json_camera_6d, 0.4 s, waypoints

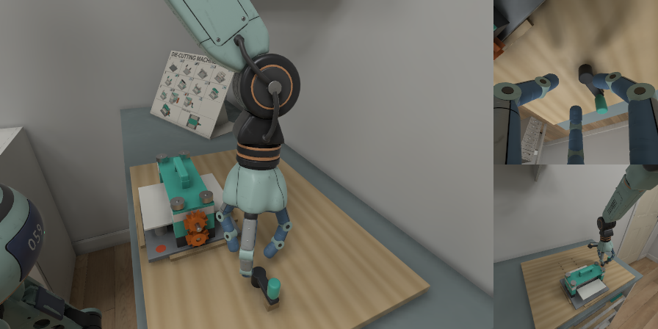R 5 139 405, -6 95 32, 78 24 -57, 49, tips 0 -33 146, 28 16 147, -28 16 147. Base. Camera 1237, 3 -87 -49
{"arm": {"position": [0.005, 0.139, 0.405], "rotation": [0.617, -0.212, 0.758, 0.785, 0.245, -0.570], "gripper": 0.049, "thumb": [0.000, -0.033, 0.146], "index": [0.028, 0.016, 0.147], "middle": [-0.028, 0.016, 0.147]}, "base": [0.000, 0.000, 0.000]}

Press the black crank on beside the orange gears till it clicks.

{"arm": {"position": [0.019, 0.148, 0.405], "rotation": [0.909, -0.178, 0.376, 0.409, 0.219, -0.886], "gripper": 0.050, "thumb": [0.000, -0.032, 0.146], "index": [0.028, 0.016, 0.147], "middle": [-0.029, 0.017, 0.147]}, "base": [0.000, 0.000, 0.000]}
